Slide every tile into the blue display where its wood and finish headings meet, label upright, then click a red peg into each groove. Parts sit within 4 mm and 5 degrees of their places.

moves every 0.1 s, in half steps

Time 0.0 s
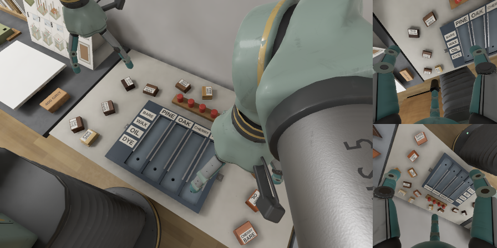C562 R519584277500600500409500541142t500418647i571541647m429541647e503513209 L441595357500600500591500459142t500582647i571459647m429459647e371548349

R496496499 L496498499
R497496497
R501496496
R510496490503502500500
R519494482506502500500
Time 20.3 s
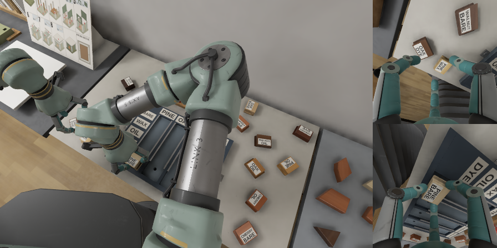C562 R453649298506600496549500587046t500474645i530515647m470515647e514565309 L399642333500600500585500553067t500542647i536479647m464479647e334583306

R504498498
hold
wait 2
R500506500503498500500
R499514501506494500500
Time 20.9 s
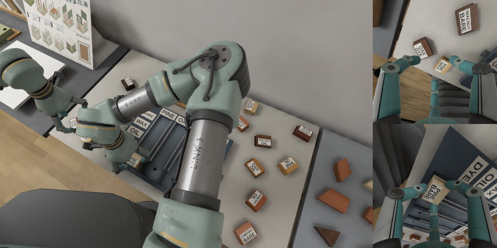C562 R454650298506600497549500587046t500474645i530515647m470515647e515565309 L400642333500600500585500553067t500542647i536479647m464479647e334583306

R499518501
R499516501
R497510500501500499500t500505498i483494494m518495494
R497504500
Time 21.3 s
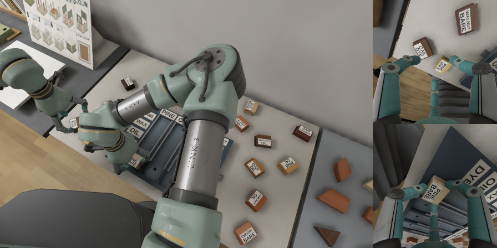C562 R453653299506600499547498588046t500474645i530515647m470515647e513567309 L400642333500600500585500553067t500542647i536479647m464479647e334583306

R496500502
R496500502503500503500
R496504502504500507500
R497506500506498511500
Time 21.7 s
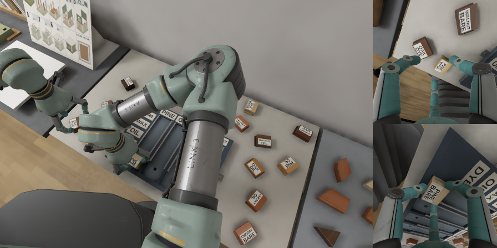C562 R453654299505600500547497588046t500474645i529515646m468515647e513567310 L400642333500600500585500553067t500542647i536479647m464479647e334583306

R499508499505500510500
R499506499503500508500t500505499i485495496m520496494
R499504499503500506500
hold
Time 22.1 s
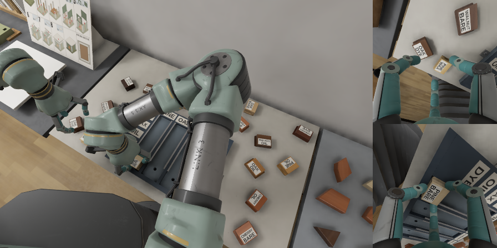C562 R453654299501600502547498588046t500474645i529515646m468515646e516569309 L400642333500600500585500553067t500542647i536479647m464479647e334583306

R497502500
hold
Ri485494495
Rt500503499i489496497m515495496
R497500500t500501499i496499499m505499499
R497498500t500499500i501500500m499500500
Rt500498500i502501500m498501500
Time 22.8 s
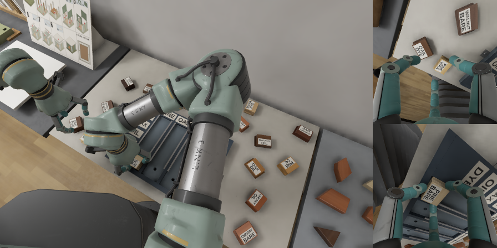C562 R452654299501600502547498588049t500473645i529515646m466515646e516569309 L400642333500600500585500553067t500542647i536479647m464479647e334583306

Rt500497500i503502500m498502500
R500498500t500496500i504503500m498503500
R503498500500502500500t500488501i506505500m495507500
R507498504497512500500t500489501m495508500
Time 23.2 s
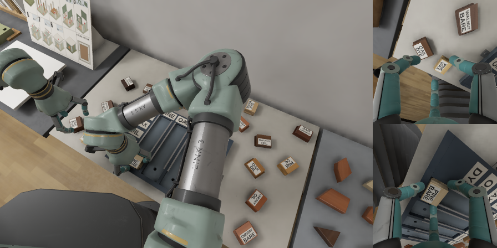C562 R452654300500600503547498588058t500468646i533518646m463517646e516569309 L399642333500600500585500553067t500542647i536479647m464479647e334583306

R512496508496520502500t500491501m496508500
R518496516496518502500t500494500m501502500
R522496526t500498500m504498500
R528498540499498501500
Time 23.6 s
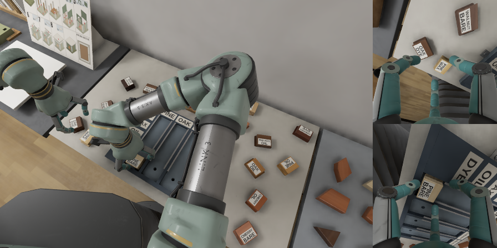C562 R455654303500600500556500583069t500458646i536521646m462522646e519569308 L400642333500600500585500553067t500542647i536479647m464479647e334583306

R534498554500492500500
R540498565500488500500
R545498569500488500500
R545498572
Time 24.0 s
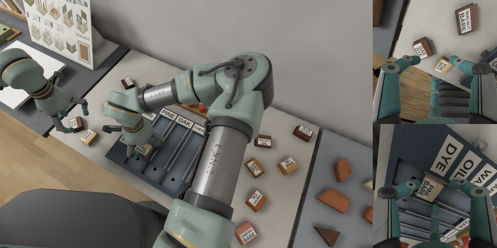C562 R462654315500600500550501587068t500458646i536521646m463521646e525567305 L400642333500600500585500553067t500542647i536479647m464479647e334583306

R545498572
R543498574
R543498574
R542498572
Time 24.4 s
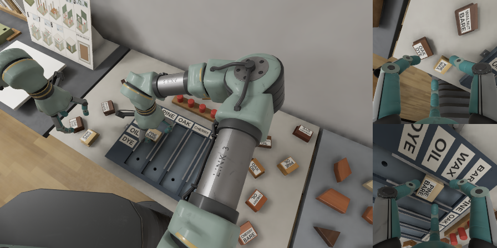C562 R470654328500600499549501587067t500458646i536521646m463521646e529567304 L400642333500600500585500553067t500542647i536479647m464479647e334583306

R542498569
R537498560
R530498547
R519498532
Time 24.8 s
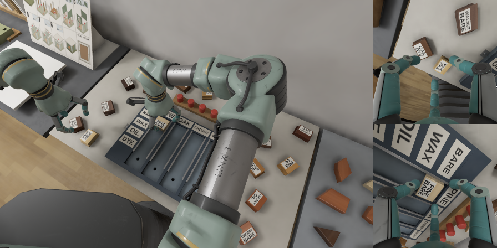C562 R476654339500600499549501587067t500458646i536521646m464521646e530567303 L400642333500600500585500553067t500542647i536479647m464479647e334583306

R510498518
hold
hold
R501498499
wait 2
R506474500t500502500 L509510481
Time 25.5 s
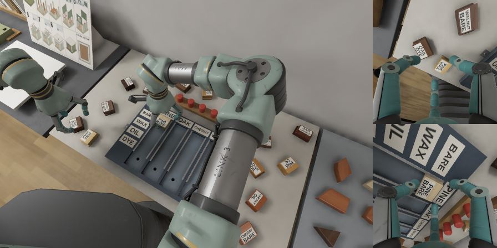C562 R477654340500600500549500587068t500457646i536521646m464521646e530567303 L400642333500600500585500553067t500542647i536479647m464479647e334583306

R514450500500506500500 L517524464500502500500
R534432505501534499500 L525536450
R555434505501568499500t500501500 L525536450
R575452510503598500500 L519524463
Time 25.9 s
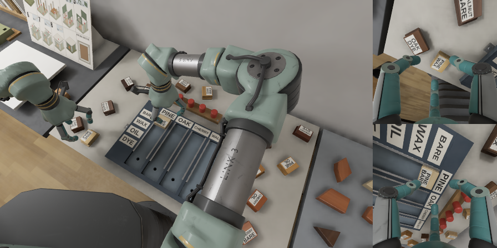C562 R482645341500600500564500577067t500459647i536521646m464521646e534562300 L403647326500600500585500552067t500542647i536479647m464479647e335587307

R587472513503612500500t500499500 L509512478
R591490514503616500500
R592496515503616500500
R591498514504616501500
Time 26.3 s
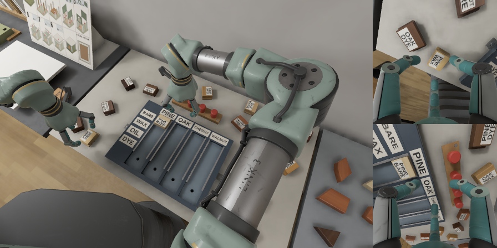C562 R497642344500600501598499519067t500458647i536521646m464521646e544562294 L404649324500600500585500552067t500542647i536479647m464479647e336589307

R591496514506618500500
R592496513506618500500 L500498497
R592498513504618501500
R592498513504616501500
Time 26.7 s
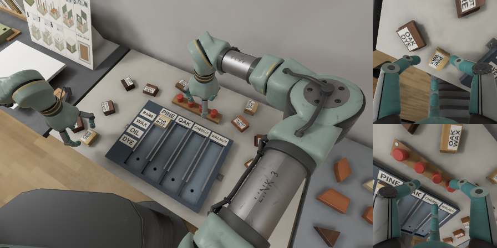C562 R514642347502600504586500449067t500458647i536521646m464521646e551565288 L404649324500600500585500552067t500542647i536479647m464479647e336589307

R591498514506616503500
R591498514506618503500
R591498514506618503500
R591498514506618503500
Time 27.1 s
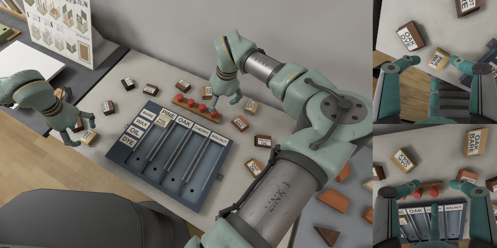C562 R530642350502600505531504405067t500458647i536521646m464521646e557568284 L404649324500600500585500552067t500542647i536479647m464479647e336589307

R590496516507616504500
R591496514507616504500
R590498516507616504500
R590506513507616504500
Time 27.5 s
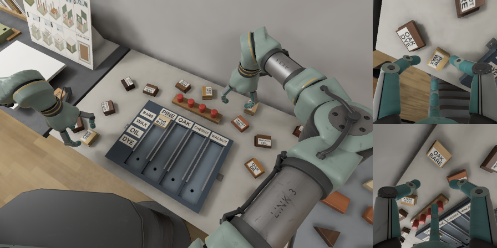C562 R546642353504600506462507408067t500458647i536521646m464521646e559571281 L404649324500600500585500552067t500542647i536479647m464479647e336589307

R585514514507612504500
R571530509506588505500
R551538507504558504500
R527532501503528500500
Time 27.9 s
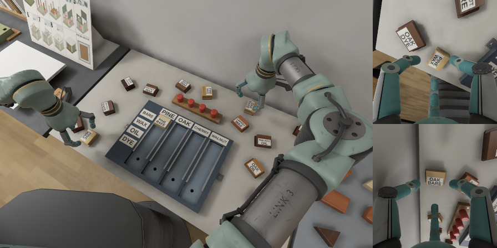C562 R559646355504600507420507441067t500458647i536521646m464521646e559575281 L404649324500600500585500552067t500542647i536479647m464479647e336589307

R508516500501510499500
R499504499
hold
hold
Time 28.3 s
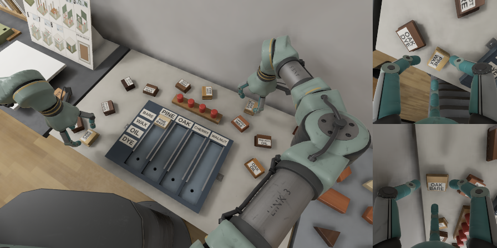C562 R561650356505600507415508447067t500458647i536521646m464521646e559577282 L404649324500600500585500552067t500542647i536479647m464479647e336589307

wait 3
R497494497
R496494496
hold
R496496496
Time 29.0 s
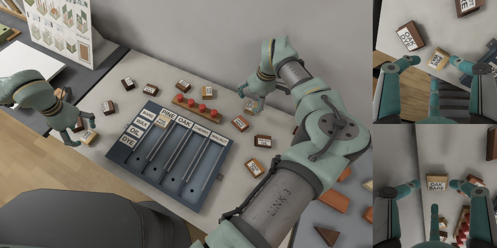C562 R561649356505600507416508447067t500458647i536521646m464521646e559577281 L404649324500600500585500552067t500542647i536479647m464479647e336589307

hold
hold
R496514496
R494532495501502501500
R496544493
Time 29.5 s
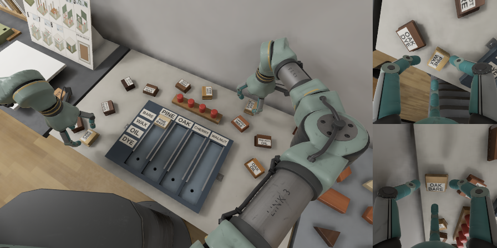C562 R561652356505600508415508447067t500458647i536521646m464521646e559578281 L404649324500600500585500552067t500542647i536479647m464479647e336589307

R497540494
R498530496
R497516497
R497506497
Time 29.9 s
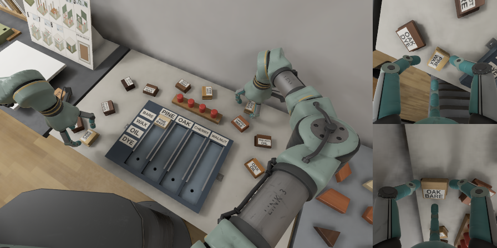C562 R561658355504600508415508448067t500458647i536521646m464521646e559582282 L404649324500600500585500552067t500542647i536479647m464479647e336589307

hold
hold
hold
Rt500508500i493496500m507496500
Rt500512500i490494500m510494500
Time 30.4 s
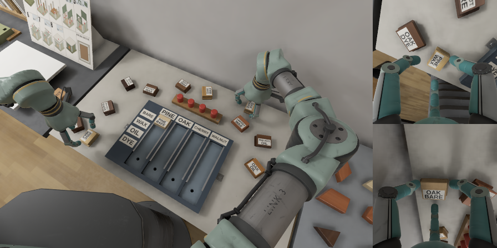C562 R560659355504600508415508448065t500460647i535520646m465520646e559582282 L404649324500600500585500552067t500542647i536479647m464479647e336589307

Rt500512500i490494500m510494500
Rt500499500i501500500m510495500
Ri501499499m510495500
Rt500507498i494494498m503499499
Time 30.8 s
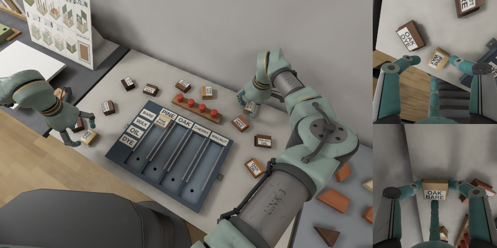C562 R560659355504600508415508448052t500463647i533520647m477513647e558582282 L404649324500600500585500552067t500542647i536479647m464479647e336589307

Rt500513497i488492497m506497497
Rt500516496i483490495m508496495
R497484497t500513496i483488494m507496496
R496460496
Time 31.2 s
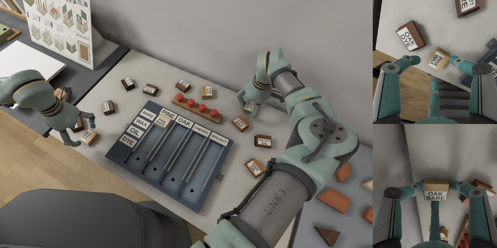C562 R560658355504600508415508448046t500467646i531522647m481512644e559582282 L404649324500600500585500552067t500542647i536479647m464479647e336589307

R484432488499492499500i484485494e507456493
R468410476497480497500t500511497i485486495m505497498
R445414459497468497500
R429438447496462496500
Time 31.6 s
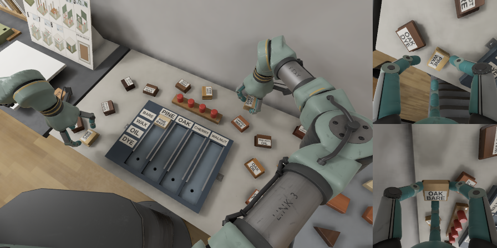C562 R556646352505600507421508440046t500467646i531522647m481512644e562573278 L404649324500600500585500552067t500542647i536479647m464479647e336589307

R414466436494456497500i485485494
R404486430493452496500
R391494423491448497500
R383498415491446497500
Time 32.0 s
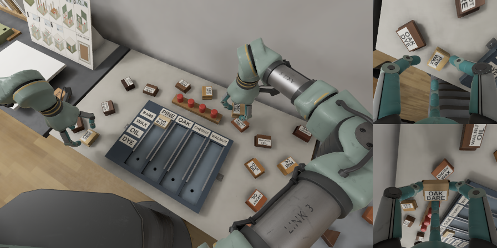C562 R540642340505600505441508420046t500467646i531521647m481512644e565569274 L404649324500600500585500552067t500542647i536479647m464479647e336589307

R375496411493442499500i486484494m505498498
R373496408493440499500
R371496407491438497500
R371496407491438497500
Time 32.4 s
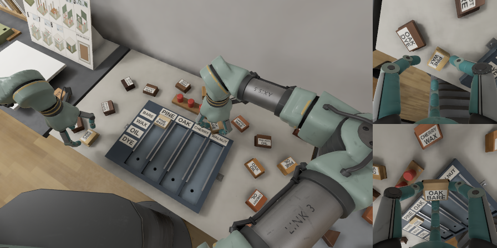C562 R518642325506600503473505404044t500467646i530520647m482512644e564568275 L404649324500600500585500552067t500542647i536479647m464479647e336589307

R371496407490438499500e458484551
R371496407492438500500
R371498407492438500500
R371498407492438500500
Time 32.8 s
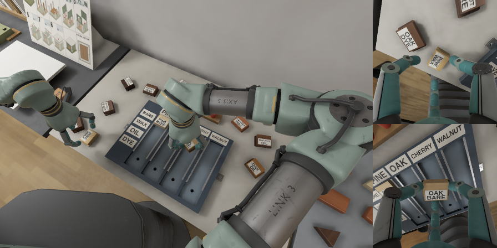C562 R498642311506600501507501400044t500467646i530520647m482512644e556565284 L404649324500600500585500552067t500542647i536479647m464479647e336589307

R373502408490440502500
R378508411490442502500
R397522423492452500500m504499499
R426538444494470500500
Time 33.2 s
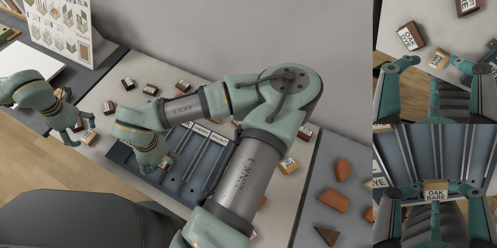C562 R474643293507600498545495411044t500467646i530520647m482512644e538567299 L404649324500600500585500552067t500542647i536479647m464479647e336589307

R457540467497486503500
R482528484
hold
R503502497500500500500
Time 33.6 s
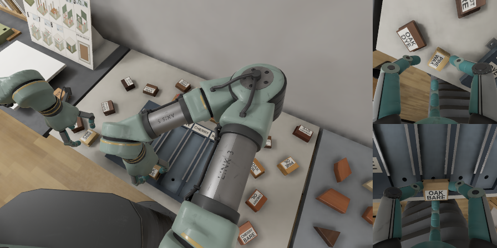C562 R469649289506600497551494414044t500467646i530520647m482512644e531572303 L404649324500600500585500552067t500542647i536479647m464479647e336589307

hold
hold
R499498499
Ri487485494m503499499
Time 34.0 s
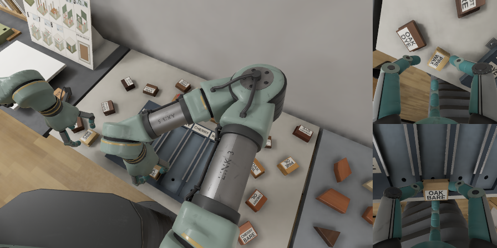C562 R469649289506600497551494414044t500467646i530520647m482512644e531572303 L404649324500600500585500552067t500542647i536479647m464479647e336589307

R497502497503502497500
R496512499508504491500
R494520497510506490500
R496520499
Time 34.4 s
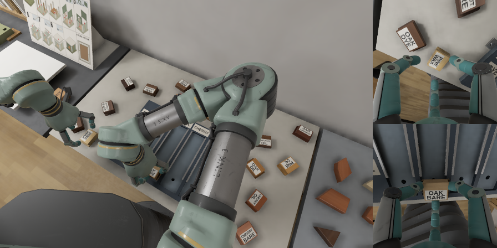C562 R468651289510600500549495413044t500467647i530519647m482512644e527573305 L404649324500600500585500552067t500542647i536479647m464479647e336589307

R496514499504502496500
R497508500
R494502500503500500500
R493500502501500501500t500512497m502499500
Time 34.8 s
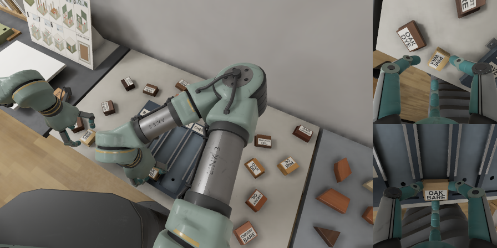C562 R468653290512599501548495412044t500467647i530519647m482512644e525574306 L404649324500600500585500552067t500542647i536479647m464479647e336589307

R494500500503500506500
R497500500505500510500
R499502499506498511500
R499502499505498510500
